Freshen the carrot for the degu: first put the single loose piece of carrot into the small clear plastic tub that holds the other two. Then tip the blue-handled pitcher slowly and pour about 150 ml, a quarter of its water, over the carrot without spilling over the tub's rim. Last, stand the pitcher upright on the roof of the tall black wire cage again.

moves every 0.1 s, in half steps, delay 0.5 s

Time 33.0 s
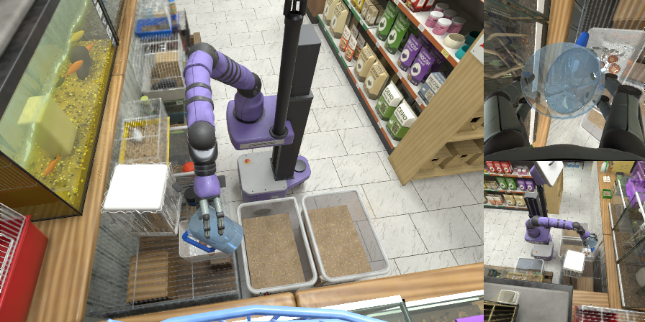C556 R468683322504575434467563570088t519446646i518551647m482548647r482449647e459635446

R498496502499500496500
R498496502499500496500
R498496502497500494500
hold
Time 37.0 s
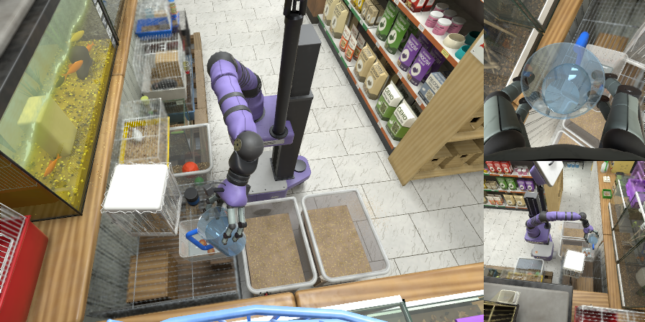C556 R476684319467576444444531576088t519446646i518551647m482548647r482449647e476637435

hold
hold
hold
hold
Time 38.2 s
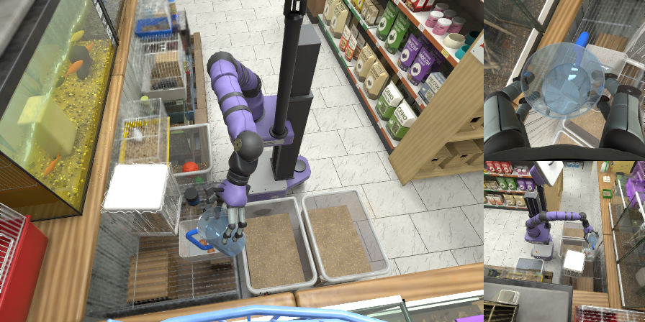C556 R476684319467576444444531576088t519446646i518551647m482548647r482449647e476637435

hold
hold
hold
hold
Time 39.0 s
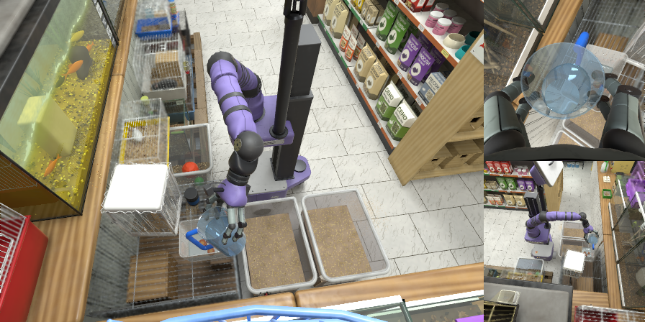C556 R476684319467576444444531576088t519446646i518551647m482548647r482449647e476637435

R487496498501500506500
R474496490504500511500
R456496483505502515500
R443494478506502519500
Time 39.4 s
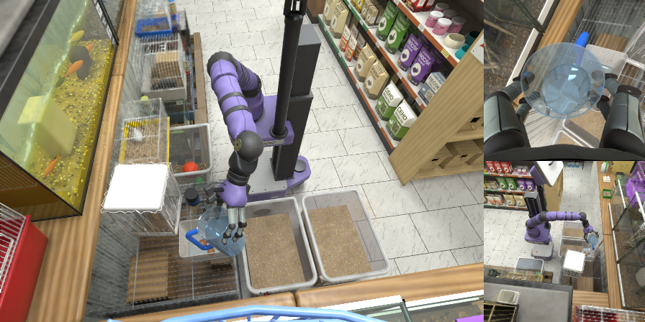C556 R476684319467576444444531576088t519446646i518551647m482548647r482449647e476637435

R429494476506502523500
R422494473506502523500
R416492474504500522500
R416492474504500520500
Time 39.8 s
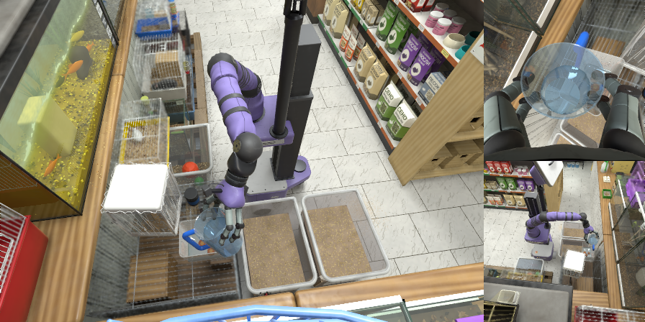C556 R472684318463576446442526577088t519446646i518551647m482548647r482449647e476639432

R413492477503502516500
R415498479502500512500
R420508482502500512500
R428520483502502510500
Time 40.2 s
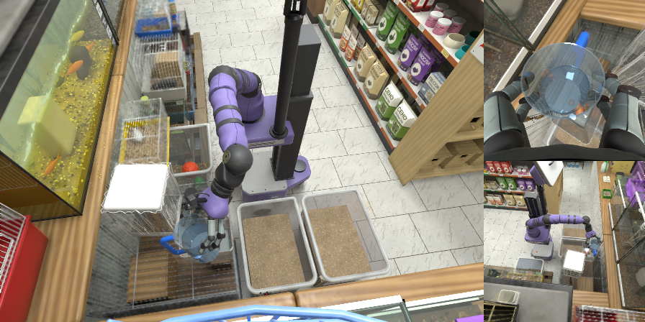C556 R458683313451572450440514579088t519446646i518551647m482548647r482449647e476645426

R444538484501504506500
R457552489499504504500
R471558495498504502500
R477562498500504502500
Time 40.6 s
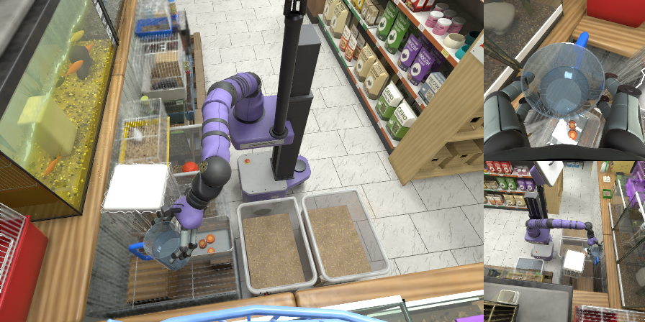C556 R438683308443567452439504579088t519446646i518551647m482548647r482449647e475655420

R481564497500504502500
R483562497500504500500
R487550498
R492538499500502500500
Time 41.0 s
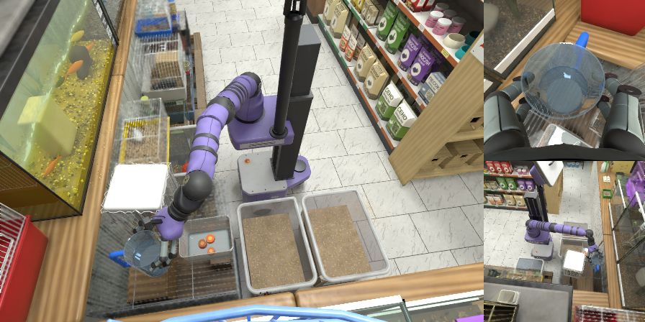C556 R425691304439565454441501580088t519446646i518551647m482548647r482449647e472665414

R496526501
R498520500
R498518502
R500516502
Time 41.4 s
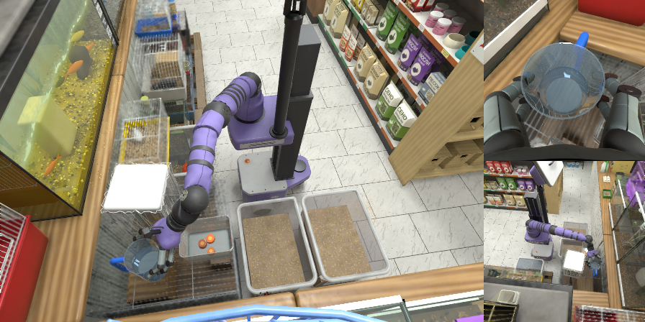C556 R420707303437565457443500582088t519446646i518551647m482548647r482449647e468671413

R502508500
hold
hold
hold
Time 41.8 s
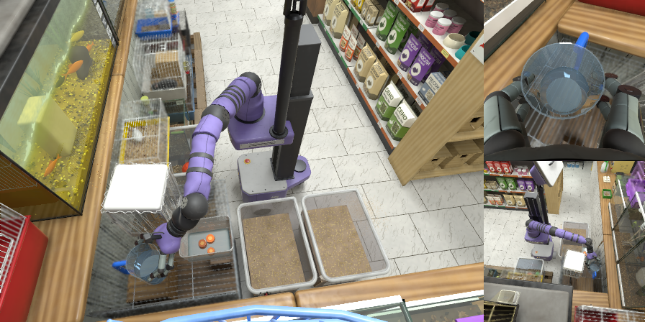C556 R419714303437565457444500583088t519446646i518551647m482548647r482449647e467673413

R500500502t500513500i500478499m500478498r500521499
Rt499500500i500500501m500500501r500500501
Rt500499500i500501500m500501500r500499500
Rt500499500i500501500m500501500r500499500
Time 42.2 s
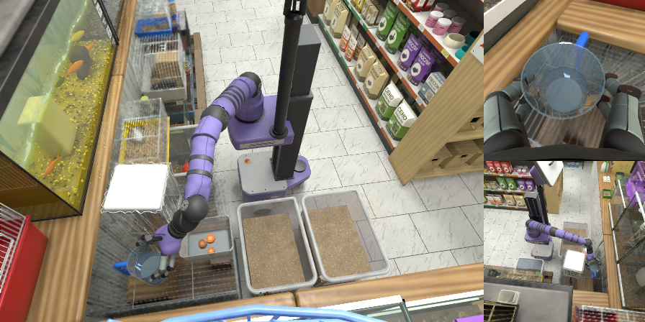C556 R419716303437565457444500583088t519446646i518550647m482548647r482449647e467673412

Rt500499500i500501500m500501500r500499500
Rt500498500i500502500m500502500r500498500
Rt500494500i500509500m500511500r500492500
R500498500t500488500i500513500m500516500r500486500
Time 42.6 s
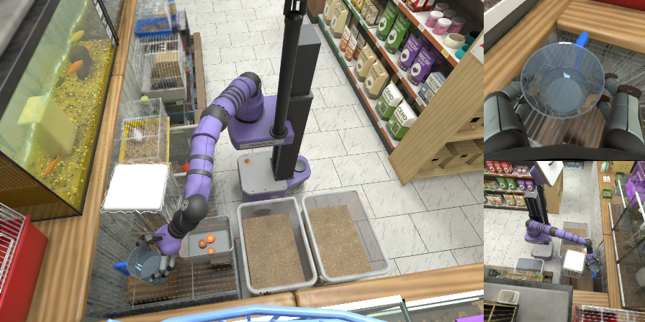C556 R418716303437565457444500583092t518444646i518552647m482549647r482447647e467673413

Rt500489501i500515500m500518500r500485500
Rt500492500i500510499
Rt500497500
hold
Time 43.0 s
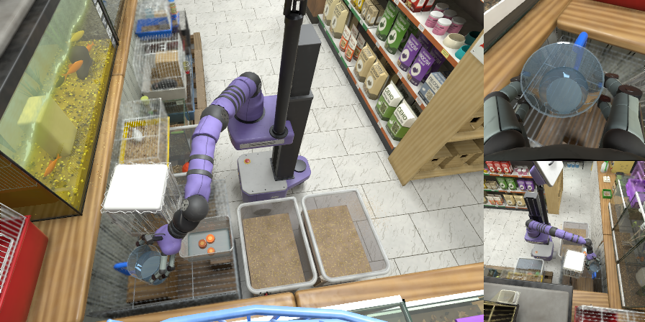C556 R419716303437565457444500583097t518441646i518554647m482551647r482445647e467673413

hold
Rt500501500
R502492502
R506478501
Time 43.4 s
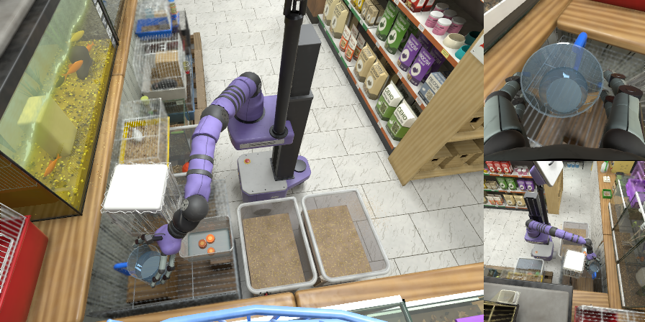C556 R419716303437565457444500583124t518429647i518570647m482570647r482430647e467673413

R512462500
R518450501
R525444504
R531440505
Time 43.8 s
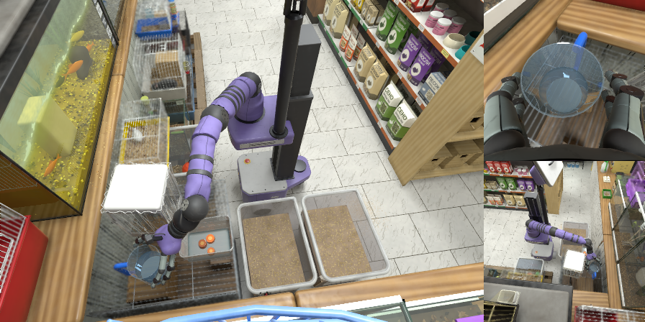C556 R419716303437565457444500583126t518429646i518571646m482572647r482429647e467673413

R540438507
R551432511
R555434514
R553440511
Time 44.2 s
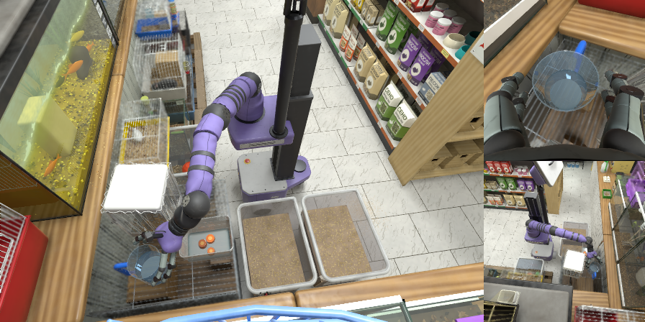C556 R422707303437565457444500583126t518429646i518571646m482572647r482429647e470670413

R540452509
R530466507
R517480505
hold
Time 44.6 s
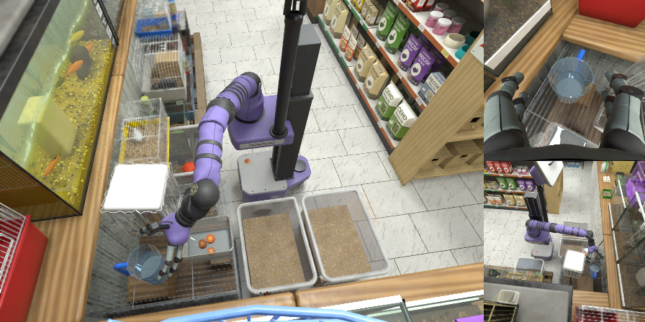C556 R431693305437564457444500583126t518429646i518571646m482572647r482429647e475663415

hold
R500500500
hold
hold
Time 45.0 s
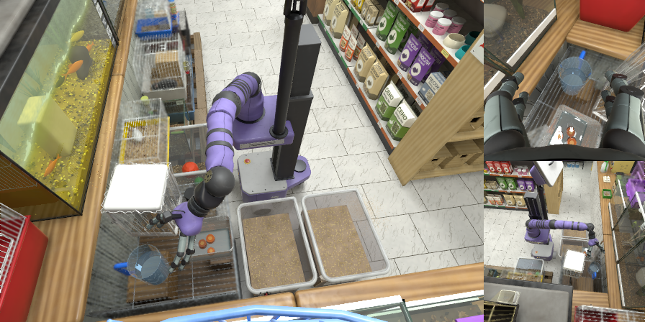C556 R440684307437564457444500583126t518429646i518571646m482572647r482429647e479659416

hold
hold
hold
hold
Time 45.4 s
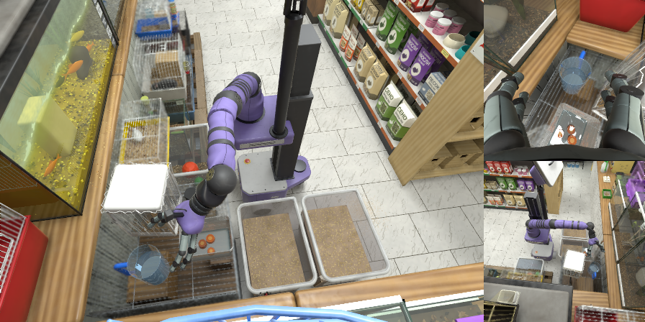C556 R440684307437565457444500583126t518429646i518571646m482572647r482429647e479659415

hold
hold
hold
hold
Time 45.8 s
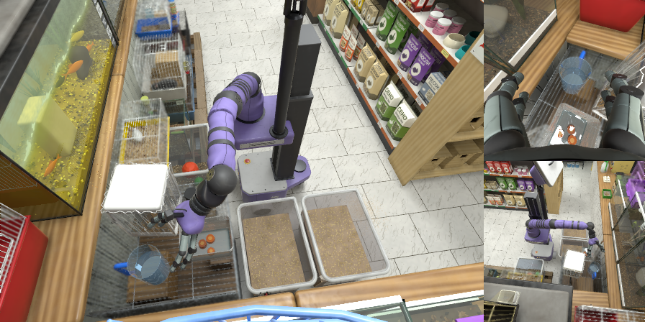C556 R440684307437565457444500583126t518429646i518571646m482572647r482429647e479660415

hold
hold
hold
hold
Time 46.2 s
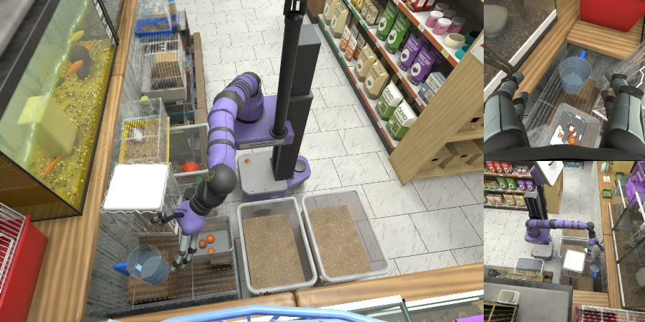C556 R440684307437565457444500583126t518429646i518571646m482572647r482429647e479660415

hold
hold
hold
hold
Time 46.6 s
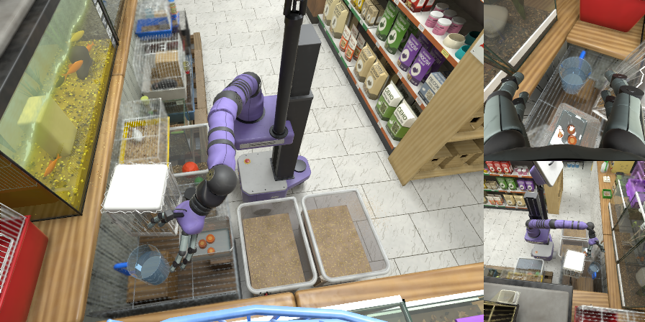C556 R440684307437565457444500583126t518429646i518571646m482572647r482429647e479660415

done
